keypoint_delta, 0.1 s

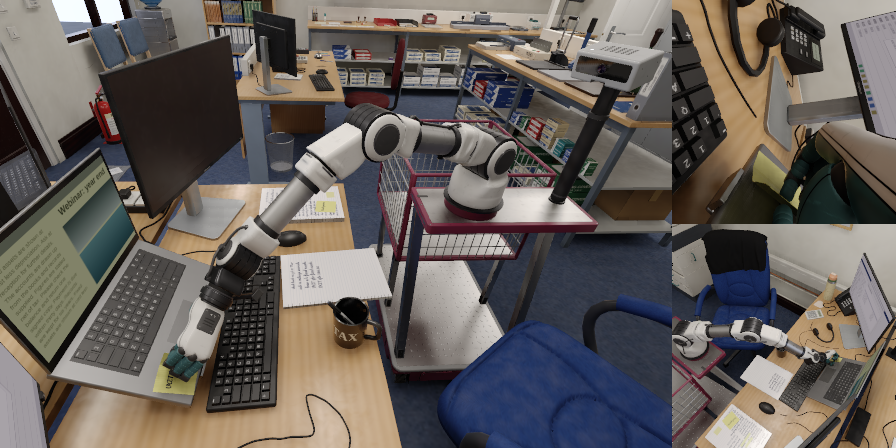R -285 623 363, -66 72 -21, 19 -11 -97, 0, tips 18 34 107, 19 53 108, 7 44 74, -10 40 66. Camera 705, 2 60 80, 100 -4 0

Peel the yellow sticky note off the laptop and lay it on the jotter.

R497499503503503500504503500t500504500i500498499m500500500r500499500
